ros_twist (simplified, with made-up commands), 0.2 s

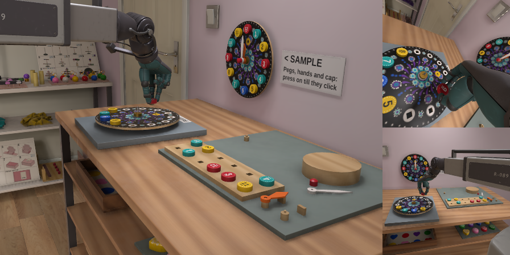R 694 263 113, 0 -2 -100, 81 59 -2, 23, tips 15 28 122, 24 66 123, 6 66 123, -8 28 65, -17 31 57. Base. Camera 137 -738 350, 55 79 -27, 82 -57 2

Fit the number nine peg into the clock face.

twist: {linear: {x: -0.001, y: 0.279, z: 0.004}, angular: {x: -0.02, y: 0.00, z: 1.41}}
gripper: {position: 0.008}
thumb: {thumb_x: 0.000, thumb_y: 0.000, thumb_z: 0.000}
index: {index_x: 0.000, index_y: 0.000, index_z: 0.000}
middle: {middle_x: 0.000, middle_y: 0.000, middle_z: 0.000}
ring: {ring_x: 0.000, ring_y: 0.000, ring_z: 0.000}
little: {little_x: 0.000, little_y: 0.000, little_z: 0.000}
cmd_vel: {linear: {x: 0.000, y: 0.000}, angular: {z: 0.00}}
